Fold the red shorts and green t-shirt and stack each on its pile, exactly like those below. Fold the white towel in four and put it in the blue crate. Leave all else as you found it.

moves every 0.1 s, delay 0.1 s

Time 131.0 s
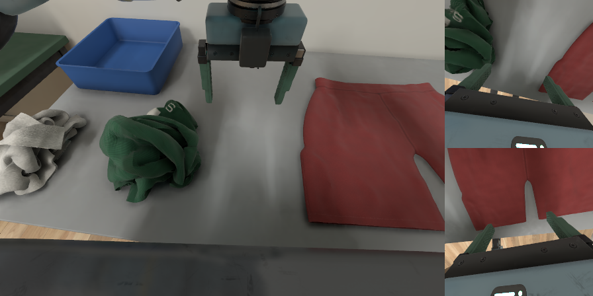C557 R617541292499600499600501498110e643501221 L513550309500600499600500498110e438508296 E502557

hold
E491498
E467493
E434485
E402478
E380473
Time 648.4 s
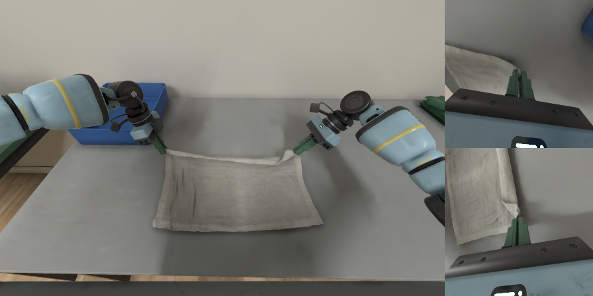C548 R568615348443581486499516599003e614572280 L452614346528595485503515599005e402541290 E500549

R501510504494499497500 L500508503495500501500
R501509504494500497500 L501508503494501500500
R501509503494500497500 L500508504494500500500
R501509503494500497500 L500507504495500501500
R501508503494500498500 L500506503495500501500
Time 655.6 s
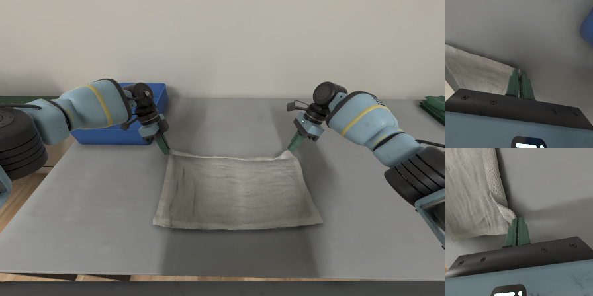C548 R567620356466592480500521598002e599566291 L452620351527593474503526597005e414548295 E500549

R505501507504501504500 L500499506505500499500
R504500507504501503500 L500499506505500499500
R503500507504500503500 L500499506504500500500
R504500506504500504500 L500498505504500500500
R503500505503501503500 L501499504504500500500
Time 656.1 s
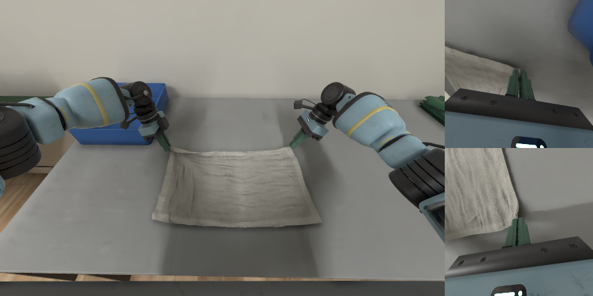C548 R569620359459590488499513599002e601566290 L452620355527595482503518598005e412547295 E500549

R503500504502501502500 L500499504503500500500
R501500503 L500499502502500500500
R500500501501500501500 L500500501
hold
hold
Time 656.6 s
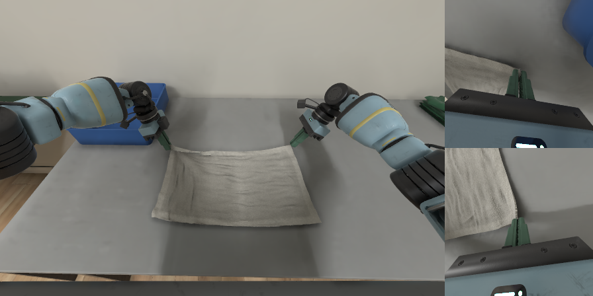C548 R570620361456589491500510599002e602566289 L452619356527595486503514599005e411546294 E500549

hold
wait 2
R500496498 L500496499
R500491496501500500500 L500491497501500499500
R500488494502500500500 L499489496502500499500
R500488493 L500489495502500499500
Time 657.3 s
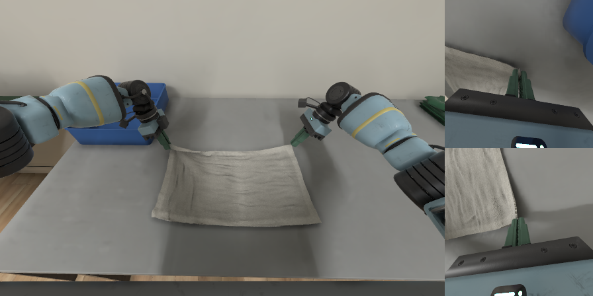C549 R570618360456589491500509600002e604566288 L452617355528595487503513599005e409545294 E500549

R500487493501500500500 L500489495502500499500
R500486493502500500500 L500488495502500499500
R500486491502500500500 L499488494502500499500
R500486489502500500500 L500488493502500499500
R500487489502499500500 L500488492502500498500
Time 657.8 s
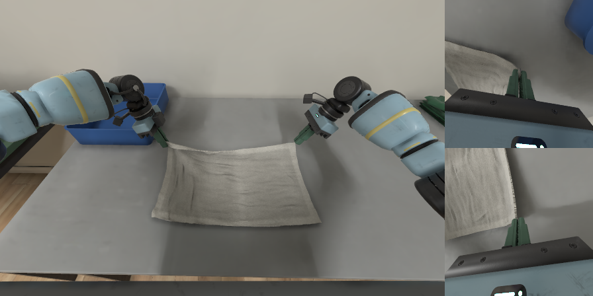C548 R570610356456590495500506600002e612566284 L452611352529595490503509600005e403541291 E500549

R500488488503499500500 L500489491503500498500
R499488487503500500500 L500489490504500499500e485489491
R499488485504500501500e518497486 L500489488505500499500
R500488483504500501500 L500489487505500499500
R501487482505500500500 L500488486505500499500
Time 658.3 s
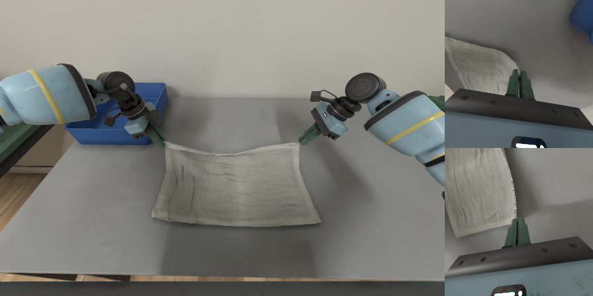C549 R570603349456590500500500600002e620566277 L452605347531595496503503600005e394536286 E500549

R500488481505500500500 L500490484506500499500
R500489482504500500500 L500490485506500499500
R499494489 L500494491
hold
R500501500
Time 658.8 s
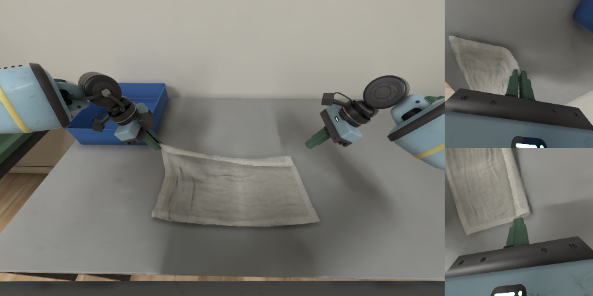C548 R570598340456590507500492600000e629565269 L453600340533594505503493600005e386532279 E500549

hold
hold
hold
hold
R499503500501497498510
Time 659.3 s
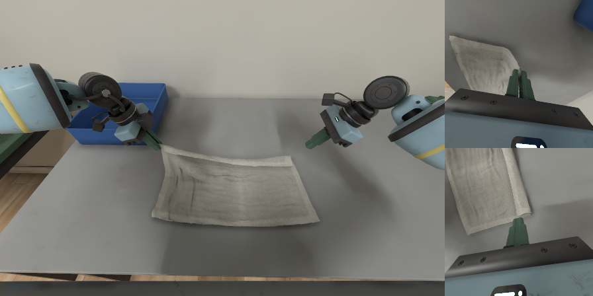C548 R570598340456590507500492600000e629565269 L453600340533594505503494600005e386532279 E500549

R498507500502494496509
R497509500502491495500
R497511501502490493506
R496512501503489492500
R496513500503488492511
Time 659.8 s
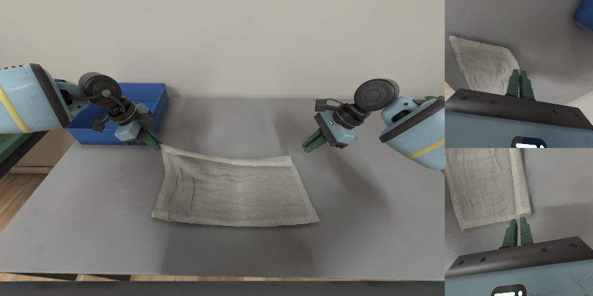C548 R569602340463593505487490599010e627566271 L453600340533594505503494600005e386532279 E500549

R496514500503487492500
R495515501503486492507
R496515501504486491500
R496514501504486491506
R496513501503487492500
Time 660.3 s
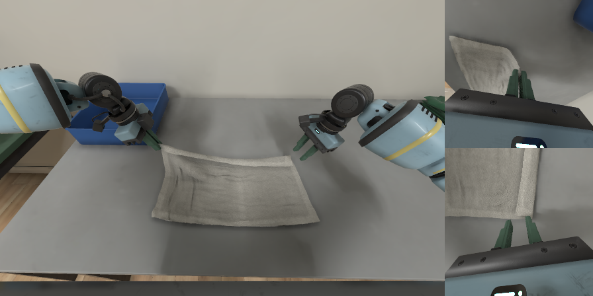C548 R566610340477597503461488591028e622567275 L453600340533594505503494600005e386532279 E500549

R496513501503487492505
R496513501503488492500
R497511502503490493503
R497509501502491494500
R498507501502493496500
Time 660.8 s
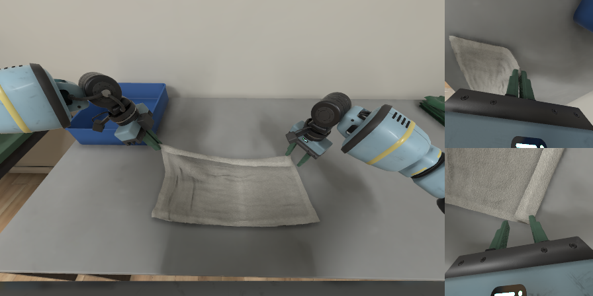C548 R564617341490599505439490578042e618568278 L453600340533594505503494600005e386532279 E500549

R499504501501496498500
hold
hold
R499503500
R499507500500500499500
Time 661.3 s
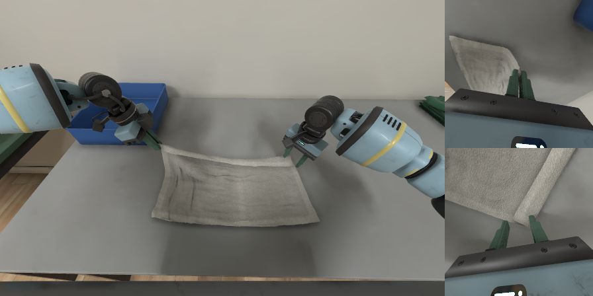C548 R564619341494600506433491574042e617569279 L453600340533594505503494600005e386532279 E500549

R498510500499500499500
R498510500499500499503
R499510500499500499500
R499508500
hold
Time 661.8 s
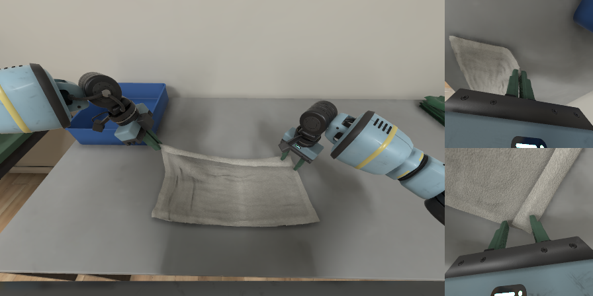C548 R563624341496600505433494574045e615571279 L453600340533594505503494600005e386532279 E500549

R500502500500500500494
R499501501
R499500502500500500490
R498499502
R498500502500500500494
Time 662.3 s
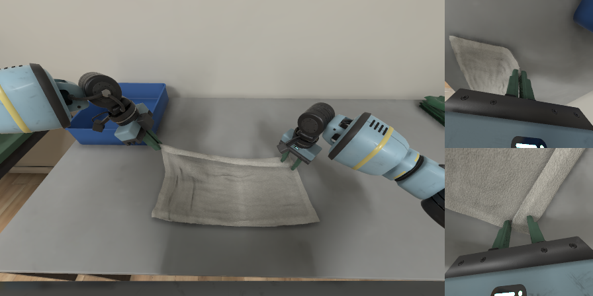C548 R562625341496600505433493574034e615571280 L453600340533594505503494600005e386532279 E500549

R498500502
R498500502500500500495
R498500502
R499500502500500500495
R499500502
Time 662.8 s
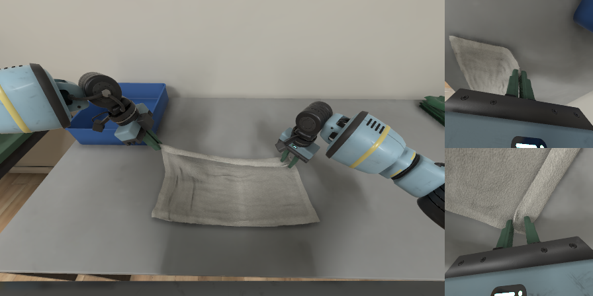C548 R561625343496600505433493574023e613571281 L453600340533594505503494600005e386532279 E500549

R498500502500500500495
R498500502
R498500503500500500493
R497499503500500500493
R497499503
